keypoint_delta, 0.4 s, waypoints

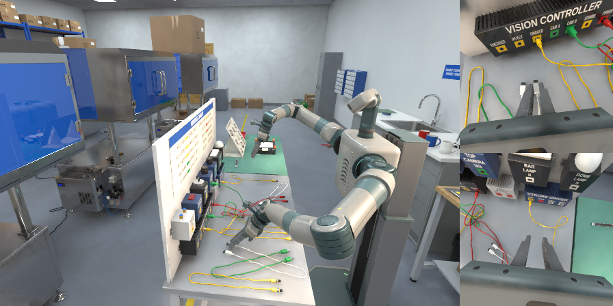R 149 566 1475, -34 94 5, 12 0 99, 30. L 15 772 907, -59 79 18, 29 0 96, 15. Base. Camera 1623, 0 35 94, 100 0 0

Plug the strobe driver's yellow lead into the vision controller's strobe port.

R500500500 L540340477499505478509506506 B500500500
